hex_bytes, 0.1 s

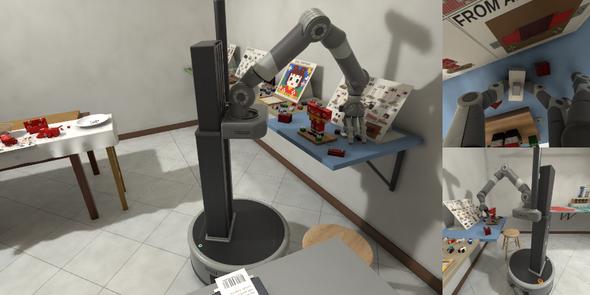R 619 622 1312, 0 100 0, -3 0 -100, 26, tips 0 -25 175, 30 112 167, 0 24 177, -30 109 169. Base. Camera 1427, -3 45 89, 100 7 0

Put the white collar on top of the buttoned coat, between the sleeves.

8008007E2800800800EDF8008008008007E28168008008008007E4810800800800
